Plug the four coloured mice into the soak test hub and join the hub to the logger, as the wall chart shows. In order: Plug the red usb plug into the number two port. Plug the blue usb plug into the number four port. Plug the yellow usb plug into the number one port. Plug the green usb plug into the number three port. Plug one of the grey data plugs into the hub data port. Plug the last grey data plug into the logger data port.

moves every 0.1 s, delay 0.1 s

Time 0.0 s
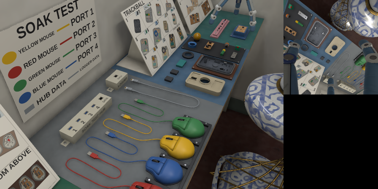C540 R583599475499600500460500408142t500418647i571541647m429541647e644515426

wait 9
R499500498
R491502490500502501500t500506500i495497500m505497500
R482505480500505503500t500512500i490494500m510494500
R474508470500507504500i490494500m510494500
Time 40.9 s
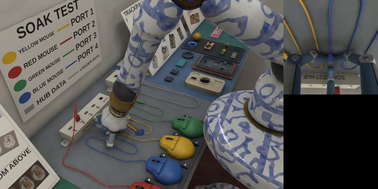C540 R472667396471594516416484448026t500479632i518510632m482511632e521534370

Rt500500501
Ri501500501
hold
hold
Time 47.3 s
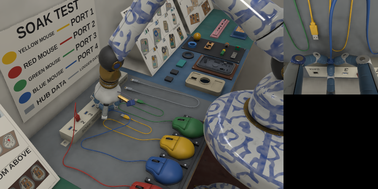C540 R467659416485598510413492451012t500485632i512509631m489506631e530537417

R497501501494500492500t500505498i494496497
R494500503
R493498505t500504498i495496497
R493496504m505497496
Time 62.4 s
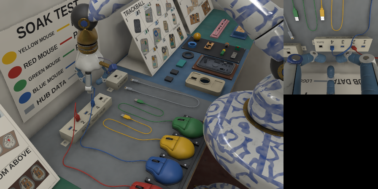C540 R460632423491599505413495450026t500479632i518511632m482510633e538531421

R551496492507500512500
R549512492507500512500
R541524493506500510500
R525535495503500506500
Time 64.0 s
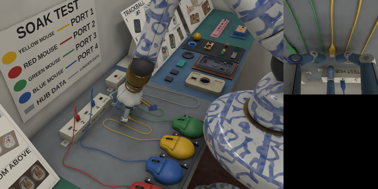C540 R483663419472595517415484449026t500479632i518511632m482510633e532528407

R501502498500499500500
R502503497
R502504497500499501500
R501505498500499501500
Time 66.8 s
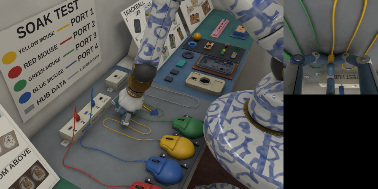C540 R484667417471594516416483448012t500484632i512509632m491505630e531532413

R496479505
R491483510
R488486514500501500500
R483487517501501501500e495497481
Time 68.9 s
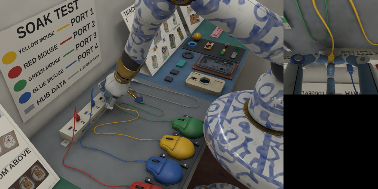C540 R469659431460589524418477448013t500483633i513510633m491505630e520535378

R500503500
hold
Rt500501500m499501501
hold
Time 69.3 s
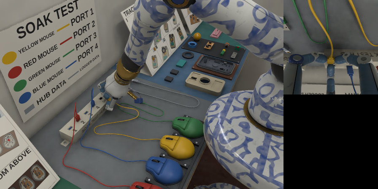C540 R469660431460589524418477448016t500481633i514511633m489506629e519536378

hold
Rt500503500i499497500m498501504
Rt500502499i499496498m499501502
Rt500505497i495495496m503498499
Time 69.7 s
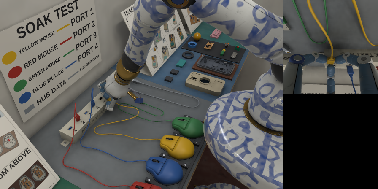C540 R469660431460589524418477448016t500483633i514510633m489507630e519536378

Rt500503498i496497497m502498499
R500500500
R504497498499500499500t500502499
R508493496
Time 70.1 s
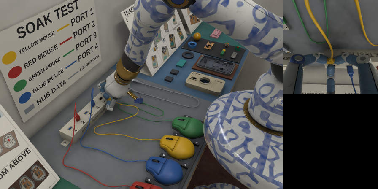C540 R469660431460589524418477448013t500484632i513509632m489506630e519536378

R512495494497500496500t500503498m503498498
R512499492496500493500t500504498i495497498m504497498e514483532
R504500497495500493500t500505498i494496497m505497497e504496509
R499500499495500493500m505497497e492510482
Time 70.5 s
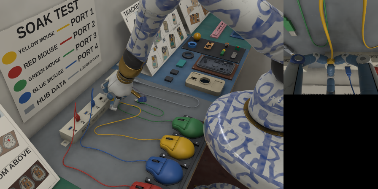C540 R473658428465592520417480449013t500485632i513509632m490506630e523530384

R500501499495500491500
R500500501495500490500t500504498i496497498m504497497
R499502502493500488500t500503498
R498503501492500486500i497497498m503498497
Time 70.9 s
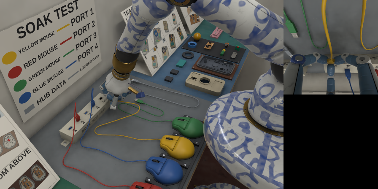C540 R474659428477596513415487450012t500485632i512509632m490506631e519536376

R498502501492500486500
R498501502494500490500t500502499
R495500504497500495500t500503499
R493499505t500502499i497498499m502498498
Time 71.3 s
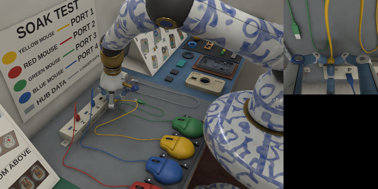C540 R474660428495600502413497450012t500485632i512509632m490506630e514545374

R492497504
R493496504
R493495504t500501499i499498499m498502502
R494495503
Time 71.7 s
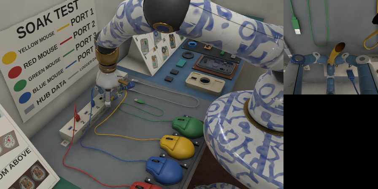C540 R471659430497600502413498451011t500485632i512509633m492504629e513548376

hold
R499499501
hold
hold
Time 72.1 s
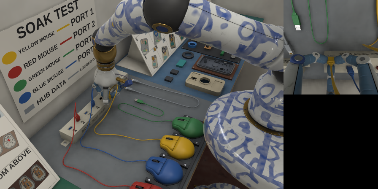C540 R469657430497600502413498450013t500484632i512510633m490506631e513548376

R499499501
R498499501t500503499i498497498m501499500
R499498501
R501496500
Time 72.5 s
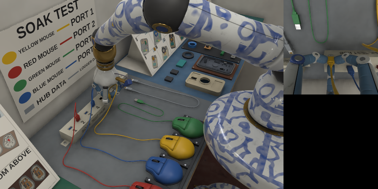C540 R469657431497600502413498450013t500484632i512510633m490506631e513548376

R503491498
R504488498
R502491499
hold
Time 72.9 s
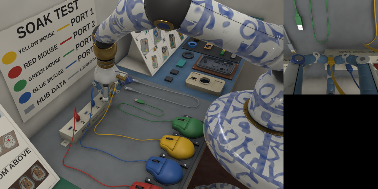C540 R470654430496600502413498451012t500484633i512510633m491505631e514546375

R500500499
hold
hold
R500486500500501499500i498496498e504492501
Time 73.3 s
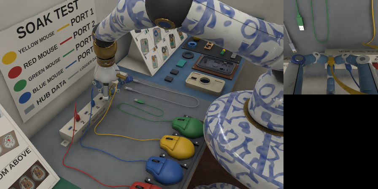C540 R470653430497600502413498450012t500485633i512510633m491505631e514545375

R500471501499501499500t500505497i495495496m503498498
R500459501499500499500t500506497i493493495m505497497
R498455499499500498500t500507496i491492494m506497496
R491456492498500497500t500508496i491491493m505497496
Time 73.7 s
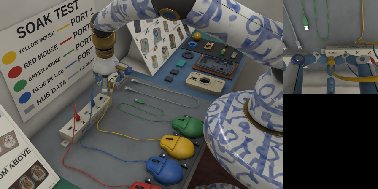C540 R470643430498600501413498451010t500485632i512510633m493504629e517540375

R483462483498500496500t500508495i491490492m504498497
R473477472498500495500t500509494
R466492464497500495500i490489491m504498497
R464500461497500496500t500508495i491489492m503498498
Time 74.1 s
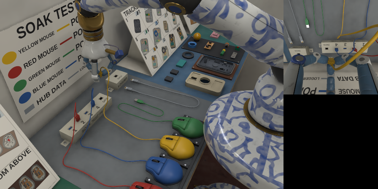C540 R463627424503600499413502451008t500485633i511510633m495503628e518538372

R464501460497500496500i492490492
R463502459497500496500t500507496i493490493m502499499
R464505461496500496500
R471516468497500497500t500506496i494490493m501499499
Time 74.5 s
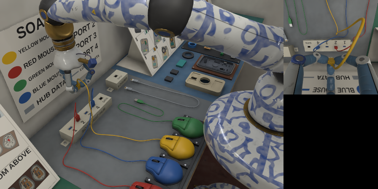C540 R448627407510599495413507451008t500485633i511510633m495503628e512549372

R479529476497500498500
R488539486i494490494m501500500
R496542495
R502539498i495490494
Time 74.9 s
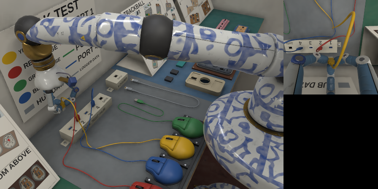C540 R439638396515599493413509451008t500485633i511510633m495503628e507566377

R504533498t500508496i491491493m502498499
R502523499
R499515501t500507496i493492494m501499499
R498507501t500506497i494493496m500500501
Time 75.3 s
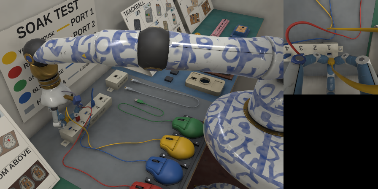C540 R440652395514599492413508451008t500485633i511510633m495503628e507571375

Ri495493496
R500500500m499500501
hold
Rt500505498i496493497m499500501
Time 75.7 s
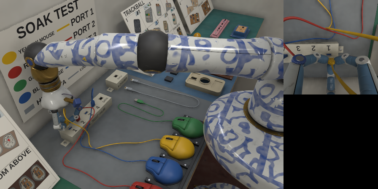C540 R439653395514599492413508451008t500486633i511511634m495503629e506573376

Rt500504498i497494497m498501501
R501501501499499501500
R503502502496498501500
R504502503495498501500
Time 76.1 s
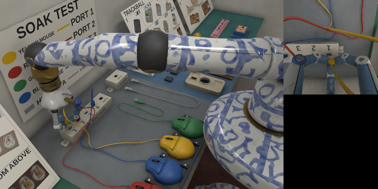C540 R439654396513599491413507450009t500486633i511511634m493504630e507572376

R504502503496499501500
R503502501497500501500
hold
hold
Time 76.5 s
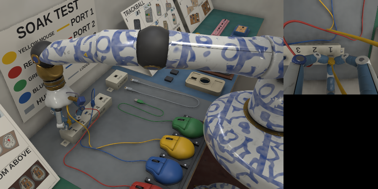C540 R441655396512598486414503449009t500486633i511511634m492504631e507571377

hold
R500500500
R500502501
R500503501
R500503500
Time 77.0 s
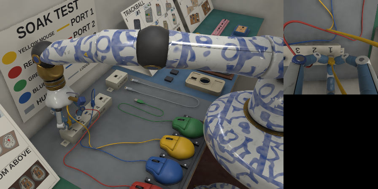C540 R441655397512598485414503449009t500486633i511511634m492504631e507571377

R500503500
R500504500
R499504500
R499504500
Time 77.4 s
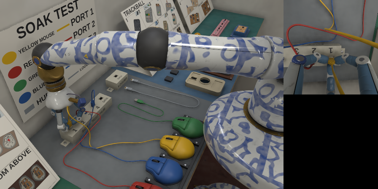C540 R441656396512598485414503449010t500486633i511511634m492504631e507572377

R500504500
Rt500505498i496493497m501499500
Rt500505497i494492496m502499499
Rt500506497i493492495m503498498
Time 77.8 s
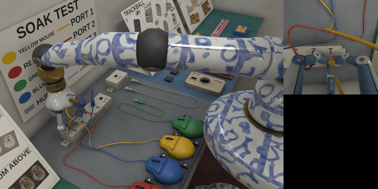C540 R441657396512598485414503449009t500486633i511511633m493504631e506572377

hold
Rt500505497i494493495m501500499
R500501500t500501498i498496497m496502501
Rt500497500i503498499m491505503
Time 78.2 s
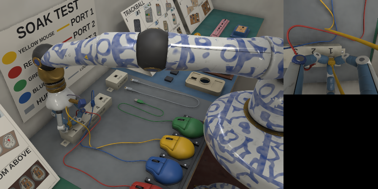C540 R441657396512598485414503449008t500486633i511511633m494503629e507572377

R500500500501500501500t500495500i504499499m490506503
R500499500502500502500i505499500
R500497500504500504500t500497500i505499500e501485489
R500496500505500505500i502499500
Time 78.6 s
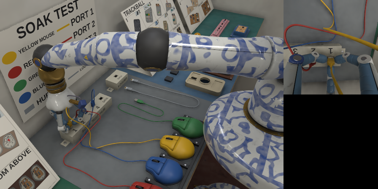C540 R441657396510599487414502449020t500482633i515510632m485509632e507571376

R501497498505500505500
R501497499506501505500t500501500
R501497499506501505500t500501500
R501497499506500504500
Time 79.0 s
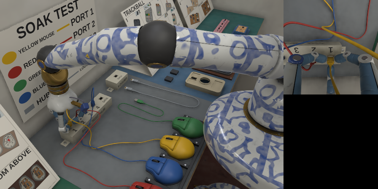C540 R441656396501600496413499450021t500482632i517509632m484509633e509563367

R501497499505500504500
R501497499504500503500
hold
hold
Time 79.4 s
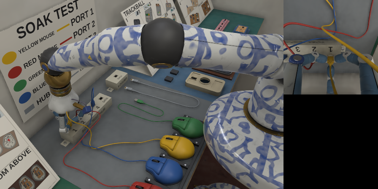C540 R441655396497600501414498450021t500482632i517509632m484509633e510560362

hold
Rt500505500i496498500m504498500
R500500500
Ri496498500m504498500
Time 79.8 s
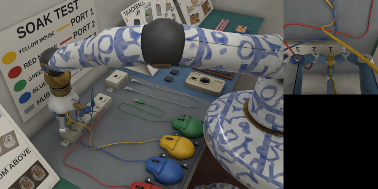C540 R441655396498600502414499450018t500484633i515508633m485509633e510560362

Rt500499500i500501500m504497500
Rt500505497i492496495m507496495
Rt500508494i488493491m511493491
R500501500t500508495i489494492m509495492
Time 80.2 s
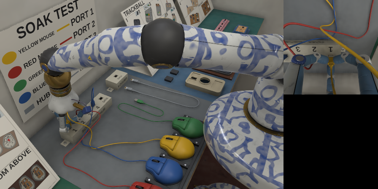C540 R441655396498600501414499450010t500487632i512507632m490506632e510560362

R500503500t500508495i489493492m510495492
R500505501t500509495i488492491m511494492
R499507501t500510494i487492490m512493491
R499507501t500511493i485491489m513493490
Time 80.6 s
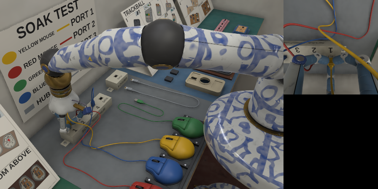C540 R441656396498600501414499450009t500487631i512507631m490505631e510561362

R499508501t500512492i484490488m514492489
R499509501
R499511501
R499512501
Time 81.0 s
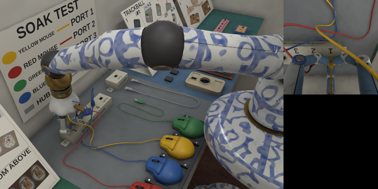C540 R441657396497600501414499449009t500488631i512507631m491505630e510561362

R499511501
R499511501
R498511501
Rt500513492i482490486m515491488
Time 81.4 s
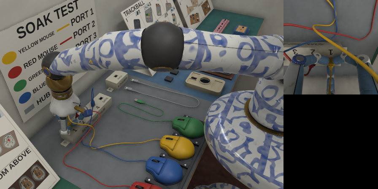C540 R441658396497600501414498450009t500487631i512507631m491505630e510562362

Rt500514491m516491487
Ri481490485
R499509501
R499506501
R498503501
R498500501
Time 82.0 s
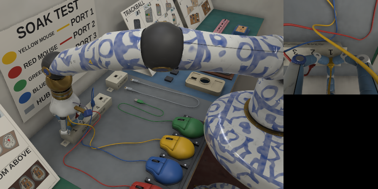C540 R441658396498600501414499450009t500487631i512506631m491505630e510562362

R499498501
R499497501
R498496501t500513491i483491486m515492488
Rt500512492m514492489
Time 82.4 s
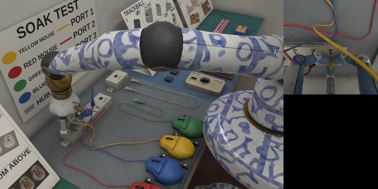C540 R441658396498600501414499450009t500487632i512506632m491505630e510562362

Rt500511492i485492487m513493490
Ri486493488m512494491
Rt500510492i486493489m511494491
R499497501t500509493i487494490m510495492
Rm509495493
R499496501t500509494i488494491
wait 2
Rt500507495i491496493m507496495
Rt500502499i497498498m503499499
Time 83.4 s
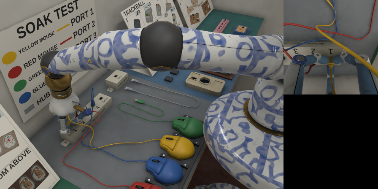C540 R441658396498600501414499450009t500487632i512506632m491505631e510562362

Rt500499500i501500500m499500500
Rt500498500i501501500m499501500
Rt500498499i502502500m498501499
Rt500498499m498501499
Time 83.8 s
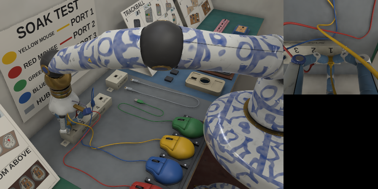C540 R441657396498600501414499450012t500485633i514506633m489506632e510561362

Rt500495500i504503500m495503500
Rt500495500i505504500m494504501
Ri503503500
Rm496502501
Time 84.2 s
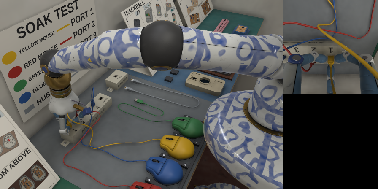C540 R441657396498600501414499450022t500480632i518510633m485509631e510561362

Rm498501501
hold
hold
R500487500
R501472500
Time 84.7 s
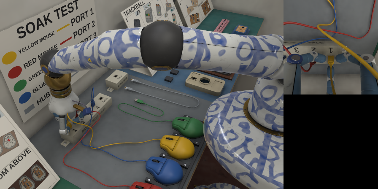C540 R441657396498600501414499450026t500479632i518511633m482510633e510561362

R501459499
R502453501500501501500
R511458508501501501500
R522466516502500502500
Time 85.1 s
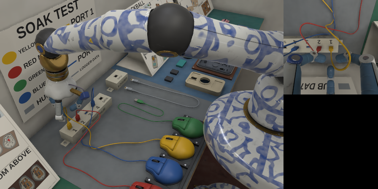C540 R442637397496600502413497450026t500479632i518511633m482510633e514549360

R531484522502500503500
R538500528503500504500e517469498
R541508531503500505500
R543508531504500505500
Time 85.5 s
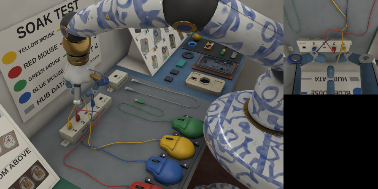C540 R455634407490599505414494450026t500479632i518511633m482510633e520539359

R543508530504500504500
R543508530504500504500i499498498
R542508531503501504500
R542509531503501504500i499498498
